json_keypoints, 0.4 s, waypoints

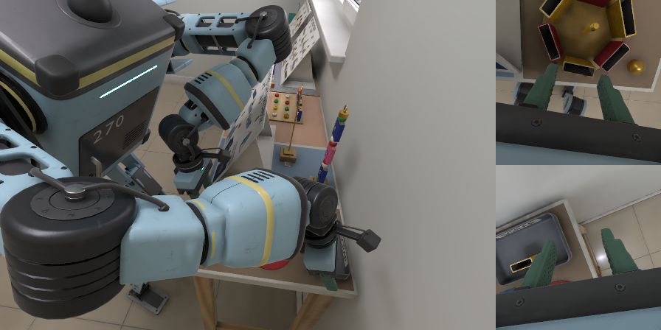R 671 -98 112, 43 4 -90, 8 -100 -1, 56. L 331 -19 84, 23 3 -97, 14 -99 0, 51. Base. Camera 571 -389 614, -24 69 -68, 93 37 5
{"right": {"points": [619.1, -103.2, 220.1, 667.5, -60.2, 112.1, 673.9, -136.2, 111.6]}, "left": {"points": [303.7, -22.8, 200.9, 335.8, -54.4, 84.1, 326.1, 16.2, 84.1]}, "base": [0.0, 0.0, 0.000]}

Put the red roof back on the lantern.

{"right": {"points": [619.0, -103.2, 220.2, 667.4, -60.2, 112.2, 673.8, -136.2, 111.7]}, "left": {"points": [356.5, -9.6, 269.1, 388.8, -41.0, 152.3, 378.8, 29.5, 152.3]}}
